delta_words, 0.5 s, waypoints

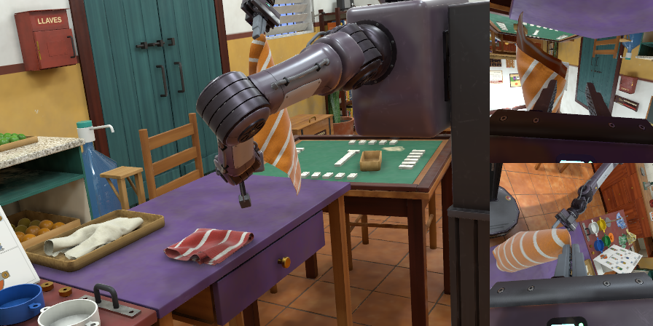R 30 44 1572, -17 64 -75, -60 -67 -44, 2. L -41 343 1406, 6 21 98, -100 0 6, 45. Base. Camera 1341, -3 24 97, 99 11 0

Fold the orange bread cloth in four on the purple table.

R right 0 tipaway 0 close 2 L right 0
